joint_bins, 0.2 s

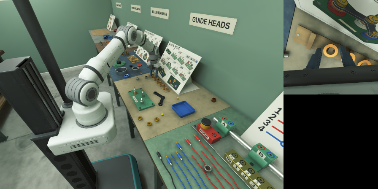R joints -45 62 65 -1 53 5, 549 487 25, 1 -1 -100, 65 -76 1, 45. Torso joints 568. Base. Camera 222 -574 637, 15 79 -59, 97 -23 -6

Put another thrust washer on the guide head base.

128 128 128 128 128 128 58 128 128 128 128
